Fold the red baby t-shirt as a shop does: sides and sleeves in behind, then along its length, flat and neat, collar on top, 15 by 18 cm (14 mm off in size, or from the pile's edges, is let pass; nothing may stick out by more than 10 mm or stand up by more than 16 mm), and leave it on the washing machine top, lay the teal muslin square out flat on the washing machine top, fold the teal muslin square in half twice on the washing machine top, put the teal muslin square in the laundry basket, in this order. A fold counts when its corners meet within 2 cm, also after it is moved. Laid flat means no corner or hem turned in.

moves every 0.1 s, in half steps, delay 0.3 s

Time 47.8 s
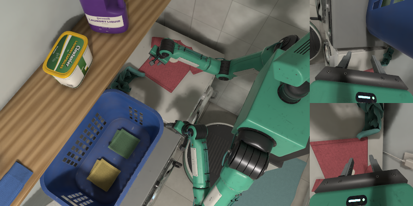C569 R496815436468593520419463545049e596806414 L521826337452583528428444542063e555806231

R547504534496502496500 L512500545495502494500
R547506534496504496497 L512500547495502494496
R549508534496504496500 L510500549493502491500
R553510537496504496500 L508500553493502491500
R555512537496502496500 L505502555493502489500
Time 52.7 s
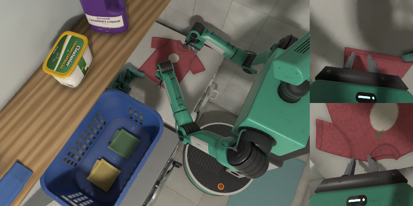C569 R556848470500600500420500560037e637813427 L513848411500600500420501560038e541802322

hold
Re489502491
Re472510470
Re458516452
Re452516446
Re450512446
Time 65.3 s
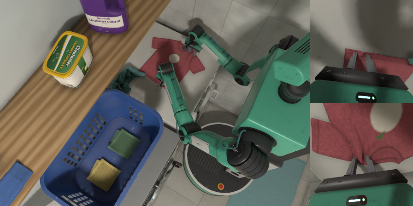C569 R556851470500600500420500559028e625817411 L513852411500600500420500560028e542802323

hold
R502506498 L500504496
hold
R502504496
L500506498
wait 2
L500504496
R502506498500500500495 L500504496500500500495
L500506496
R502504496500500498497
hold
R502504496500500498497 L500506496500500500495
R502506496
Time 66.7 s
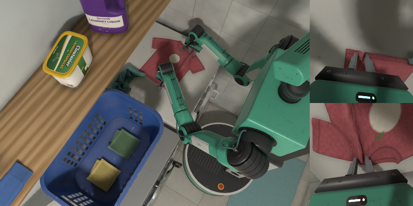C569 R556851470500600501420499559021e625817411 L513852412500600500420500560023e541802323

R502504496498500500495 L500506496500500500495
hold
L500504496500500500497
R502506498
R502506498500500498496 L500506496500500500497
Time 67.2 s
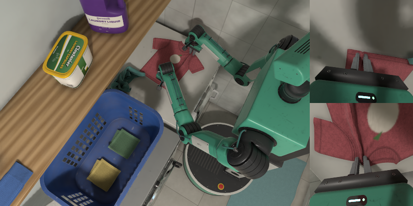C569 R556851470500600500420500559013e625817411 L513852412500600500420500560014e541802323

R502504498
R502504496500502498497
hold
R502504496500500500500 L500506496500500500495
hold
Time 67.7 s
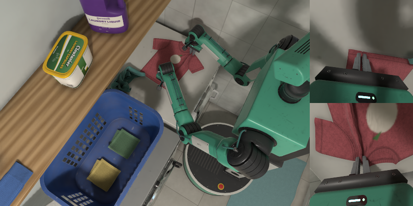C569 R556851470500600500420500559004e625817411 L513852411500600500420500560007e541802323

L500504496
hold
R502506498
L500506496
R502504496
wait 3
L500504496
hold
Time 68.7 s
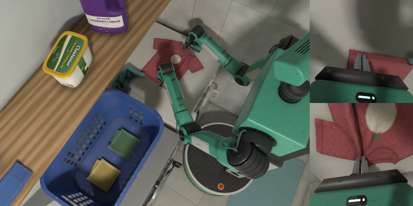C569 R556851470500600500420499560004e625817411 L513852411500600500420500560003e542802322

hold
L500506496
hold
hold
hold
R502506498 L500504496
hold
L500506498
R502504498
hold
hold
L500504496
hold
hold
L500506496
hold
hold
hold
L500504496
hold
hold
L500506496
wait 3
L500504496
hold
hold
L500506498
hold
hold
L500504496
hold
R502506496
L500506496
R502504498
hold
hold
L500504496
hold
hold
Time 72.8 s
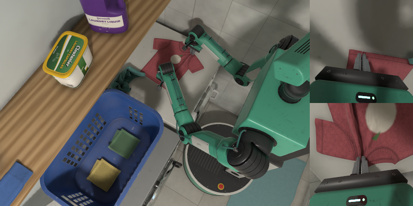C569 R556851470500600500420500560004e625817411 L513852411500600500420500560003e542802322

hold
L500506496
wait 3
R502502498 L500502496
R502500496 L500500496
R500496498 L500498498
R500494498 L500494496
hold
R502496496
hold
hold
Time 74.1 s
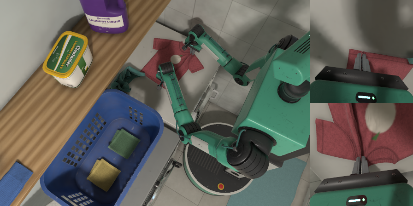C569 R556850470500600500420500560004e625817411 L513851411500600500420500560003e541802322

hold
R500494498 L500496498
R500484498e496484504 L502486498e500484504
R500470498e498468504 L502470498e500468504
R502456498e498456504 L500456498e498456504
R502446496e496456504 L500446496e496454504
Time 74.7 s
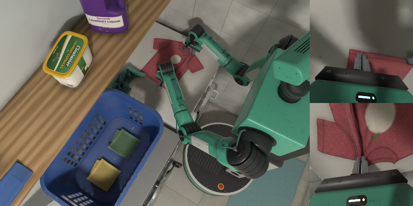C569 R556849470500600500420500560004e625816411 L513850411500600500420500560003e541801322

R500446498e494456503 L500446496e496454504
R500452498e494456503 L500454498e498454504
R502460498e496456502 L500460498e500456504
R502456498e496456502 L502456498e500456504
R500456496e496456504 L502454496e498456502
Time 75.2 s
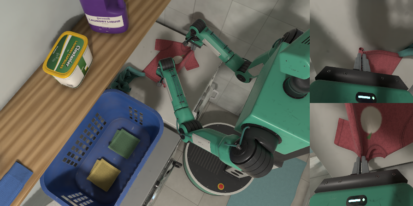C569 R556837470500600500420500560004e625805411 L513838411500600500420500560003e541790322

R500454496e496456504 L500454496e498454502
R500458496e498456504 L500458496e498454504
R500456498e496456504 L500456498e498454504
R502458498e496456502 L500458498e498456504
R502466498e498458502 L500466498e500456504
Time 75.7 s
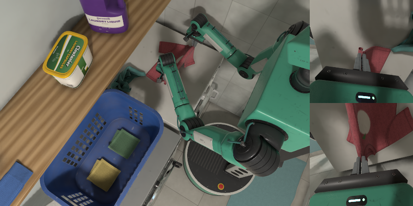C569 R556825470500600500420500560004e625794411 L513825411500600500420500560003e541779322

R500480498e498468502 L502482496e502468502
L502494496
hold
hold
hold
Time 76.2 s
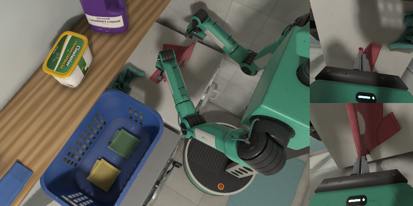C569 R556819470500600500420500560004e625785411 L514820411500600500420500560003e542771322

R502496496
hold
hold
hold
hold
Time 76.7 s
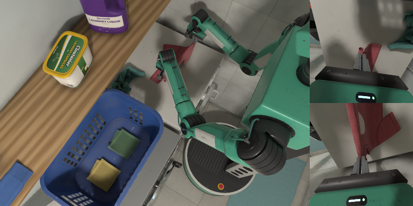C569 R556819470500600500420500560004e625786411 L513820412500600500420500560003e542771322

hold
hold
hold
R502488494502500504500 L505488492502500502500
R507478489505498506500 L509480487505500506500
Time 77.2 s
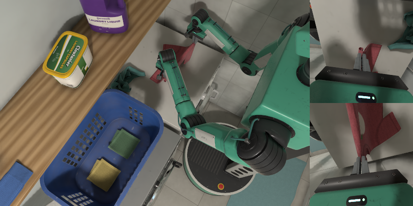C569 R556819470500600500420500560004e625786411 L513820411500600500420500560003e542771322

R509472485507498511500 L511474483507498511500
R509468483509498513500 L514470481507498513500
R511466483509498513500 L514466479509498515500
R511466483509498513500 L516466479509498515500
R512464481509498515500 L516464477509498515500
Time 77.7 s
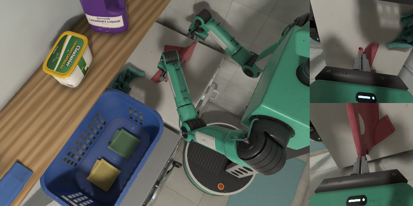C569 R558813467492599505420490558004e629787407 L516814408492600505420490559003e543774317

R512462479511496517500 L516462475509498515500
R514460477511496517500 L520460474511498515500
R514458475511498515500 L520460472511496515500
R514458475509498513500 L520460472509496515500
R514460475507496511500 L520460472507498513500
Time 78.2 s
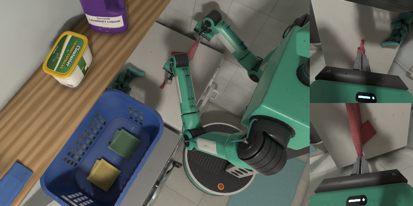C569 R561805463479597513420475555004e637789400 L520806403480597513421476556003e545779308

R514460475507496511500 L520460472507498511500
R514462475507498511500e525502484 L523462470507496511500
R514462473507498511500 L523462468507496511500
R516462473507496511500 L523462470507498511500
R516462473507496511500 L523464470507498511500
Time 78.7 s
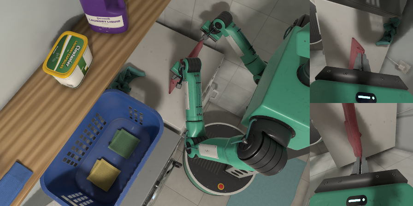C569 R565794457467592520423462551004e644789394 L526795395468592520423462551003e547782300

R514466477507498509500 L520466472507498509500
R512468477507498509500 L520466474507498509500
R512470477507498509500 L520470474505498508500
R512472479505498508500 L518474475505498508500
R512474479505498506500 L518476475505498508500
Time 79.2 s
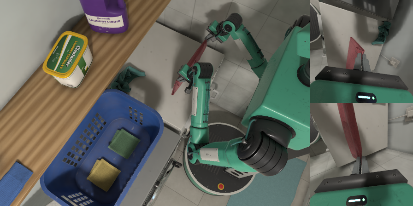C569 R568786451459588524425453547004e649789388 L531787389460588525425453547003e549784294

R510478481505498506500 L516478479505498506500
R509482485504498504500 L513482483504498504500
R505488490 L507488489502498504500
R502496496502500502500
hold
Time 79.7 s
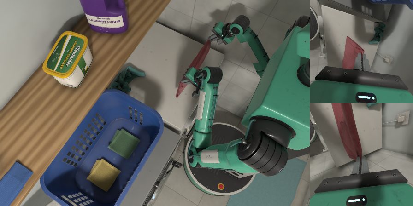C569 R571779446454584528428446543004e653789383 L535780383454584528427446543003e550784291

R502498498500500500500
hold
L502498498502500500500
hold
hold
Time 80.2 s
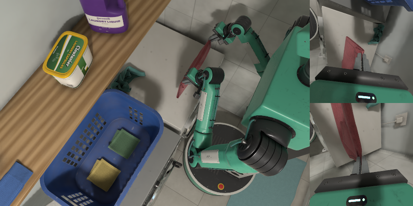C569 R571779446453584528428446543004e654789383 L535780383454584528428446543003e550784290

hold
hold
hold
hold
hold
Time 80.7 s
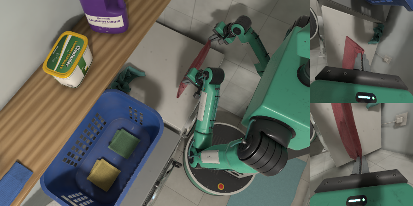C569 R571779446453584528428446543004e654789383 L535780383454584528428446543003e550784290

hold
B495499500
B482495500
R504498496 B467490500
B458488500
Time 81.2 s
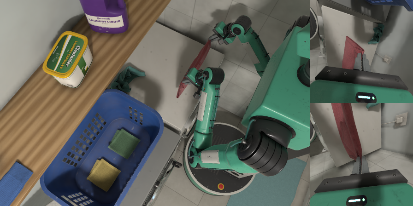C569 R571779446454584528428446543004e654789383 L535781383454584528428446543003e551784290

B458488500
B466491500
B482495501
hold
hold
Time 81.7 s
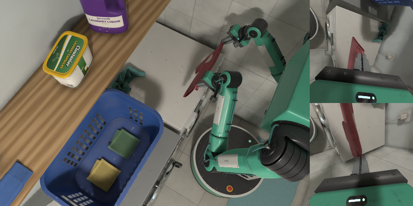C569 R593779441453584528428445543004e674789378 L557780378453584528428445543003e570785285

hold
hold
hold
hold
hold
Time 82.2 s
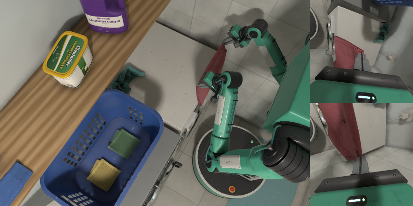C569 R590780442454584528427446543004e674789378 L554781379454584528427446543003e570784285

hold
hold
hold
hold
hold
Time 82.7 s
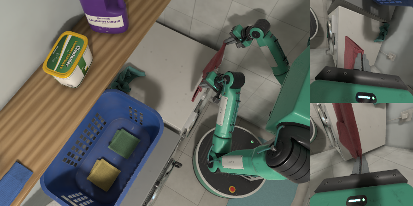C569 R591780442453584528428446543004e674789378 L555781379454584528427446543003e571784285

hold
hold
hold
hold
hold
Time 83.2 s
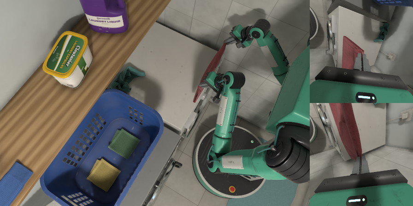C569 R592779441453584528428446543004e674789378 L556780378454584528428446543003e571784285

hold
hold
hold
hold
hold
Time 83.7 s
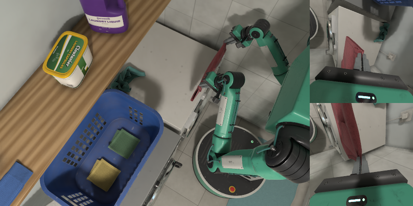C569 R592779441453584528428446543004e674789378 L556780378454584528428446543003e571784285

hold
hold
hold
hold
R500506498 L500508498500500500500
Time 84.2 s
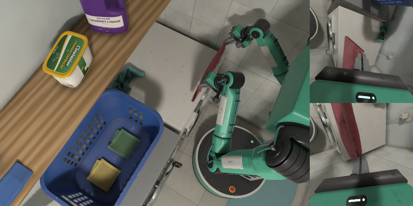C569 R592779441453584528428446543004e674789378 L555780378454584528428446543003e571784285

R498516500500500498500 L498516500
R496522502498500498500 L494522501498500498500
R494522501498500498500 L492522501
R492522503498500498500 L492522503498500498500
R490522505498500496500 L490522505498500496500
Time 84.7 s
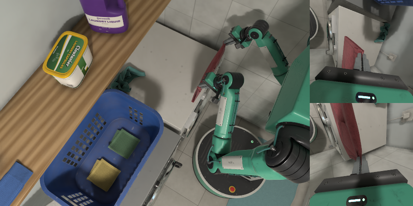C569 R591783442454585527427447543004e675789378 L554784379455585527427447543003e571785284

R485520507498500496500 L485522509498500496500
R481520510498500496500 L481520510498500498500
R477520514 L477520512498500498500
R475518516498500496500 L473518514498500496500
R475520514498500496500 L471520516498500496500
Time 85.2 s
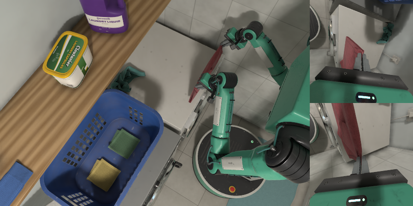C569 R587789444457587525425450544004e672789379 L551790381457587526426450544003e570784284

R473520516496500496500 L471522516498500496500
R473524514496500496500 L473524514498500496500
R475524514498500496500 L475524512499500494500
R477526514499500494500 L475526512497500494500
R475526514497500494500 L475526514496500496500
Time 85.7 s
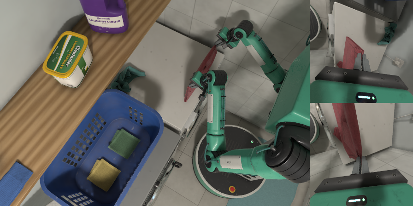C569 R580795449460589523423454545004e665790384 L543796386460589524424454545003e568783287

R475528514496500496500 L475528514496500496500
R475528514496502496500e478498522 L475528514499500494500
R477528514497502494500 L475528514499500494500
R477528514497500494500 L475528514497500494500
R477528512499498494500 L475528512496500496500
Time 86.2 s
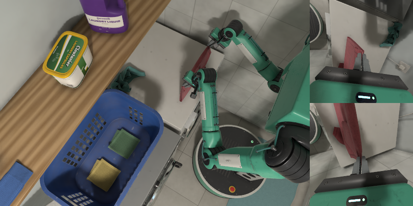C569 R573803453465591520421460547004e659790388 L536804390465592521421460547003e565782290

R477528512498500496500 L475528512498500496500
R477528512496500496500 L477528512499500494500
R477526512497500494500 L477526512497500494500
R479526512497500494500 L479526510497500494500
R479526512497500494500 L479526510497500494500
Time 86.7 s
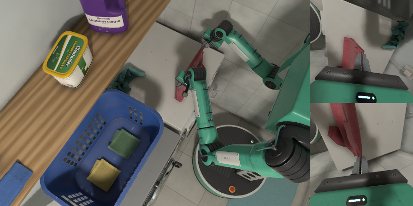C569 R566811457470594518419465548004e652789393 L529812394470594518419465548003e563780294

R481524510497500494500 L479524510497500494500
R483522509497500494500 L481522508497500494500
R483522509497500494500 L483522509497500494500
R485520509497500494500 L483522509497500494500
R485518509497500494500 L485520507497500494500
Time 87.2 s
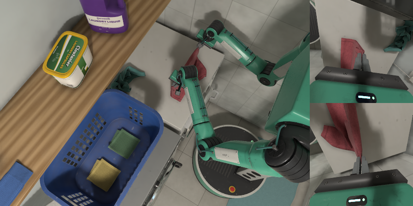C569 R559819461476596514417473549004e645787397 L523820398477596514417473549003e560777299

R487516507 L486518505497500494500
R488514505498500496500 L488514505
R490512503498500496500 L490512503498500496500
R496506502 L496508500
hold
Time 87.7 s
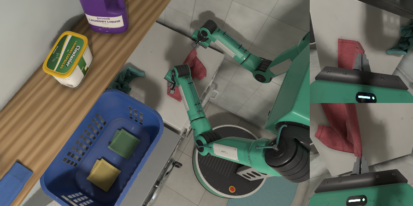C569 R555824463481598511416478550004e640786401 L519825400481598511416478550003e558775304

R502498498
hold
hold
L500498498
hold
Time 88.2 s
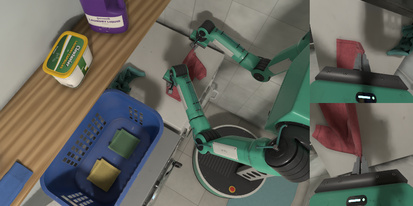C569 R555825463482598511416479550004e639785402 L519826400482598511416479550003e558774305

B503500500
B512500499
B525500498
B535499498
B536499498
B529500499
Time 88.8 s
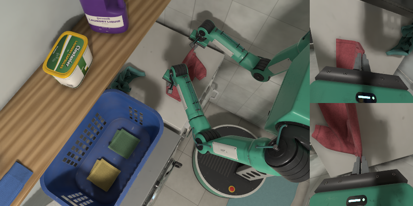C569 R553824465481598511416478550004e635785404 L517825402482598511416478550003e554774308

B515500499
hold
hold
hold
R494502501
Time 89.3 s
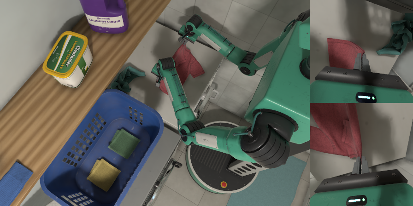C569 R541825473482598511416479550004e625786410 L504826410483598511416479551003e543775314

hold
hold
hold
hold
hold
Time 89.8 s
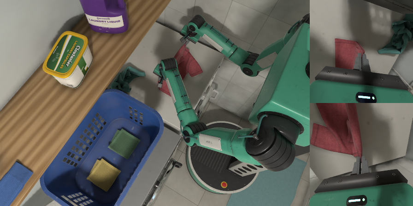C569 R541825473482598511416479550004e625785410 L505826410482598511416479551003e543774314

hold
hold
R498506500e496506504 L498506500e498504504
R500518498e496520502 L500518498e498520504
R502534496e498536502 L502534496e500536502
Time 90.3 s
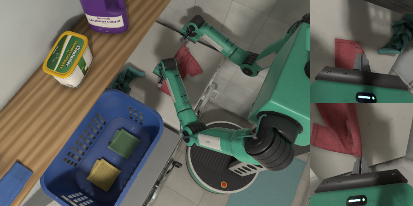C569 R542825472482598511416479550004e625785410 L505826409482598511416479551003e544774314

R502542496e498542502 L502542496e500542502
R502540498e496542502 L502540498e498540504
R502530498e496534504 L500530498e498534504
R500514498e496520504 L500516498e498518504
hold
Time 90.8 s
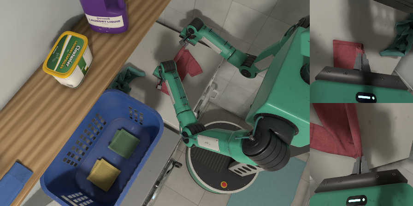C569 R542833472482598511416479550004e625794410 L505834409482598511416479551003e544783314

hold
L502498496
hold
hold
hold
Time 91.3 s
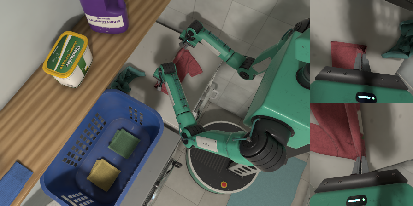C569 R542836472482598511416479550004e625797410 L505837410482598511416479551003e544786314

R500498496 L500498496
R499498492 L497498492 B500497500
R495498486 L493498485 B500494500
R491498483 L492498481 B500490500
R490498481 L490498479 B499488500
R488498477 L488498477 B499487500
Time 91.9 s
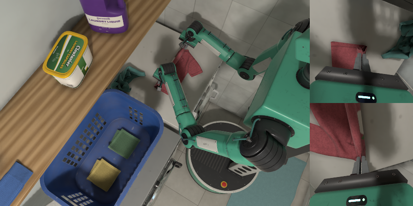C569 R541836472482598511416479550004e625797410 L504837409482598511416479551003e544786314

R488498477 L488498477 B499487500
R488498475 L488498477 B500488500
R488498481 L490498479 B500490500
R493498487 L493498485 B500493500
R497498492 L497500492
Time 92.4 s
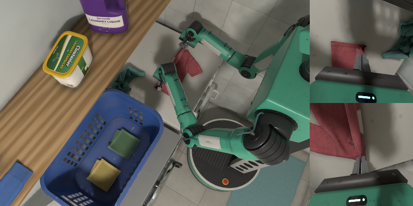C569 R542836472482598511416479550004e627797413 L505837409482598511416479551003e546787315

hold
hold
L500498496
hold
hold
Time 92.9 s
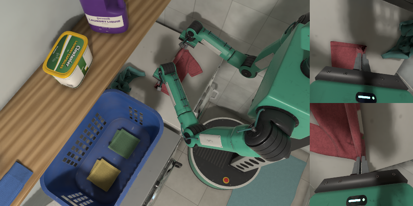C569 R541836472482598511416479550004e627797413 L505837409482598511416479551003e546787315

hold
hold
hold
R500496498e496506504 Le496506504
Re494516503 L502496498e496514504
Re492522503 Le494520503
